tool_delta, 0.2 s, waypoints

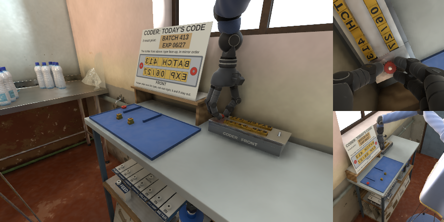R 216 251 612, 0 100 1, -97 0 -25, 18, tips 0 -20 176, 15 19 177, -15 20 178. Base. Camera 320, -1 36 93, 100 2 0

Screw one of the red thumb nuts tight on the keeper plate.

R499500496500500454502t500499500i500500500m500501500 B500500500
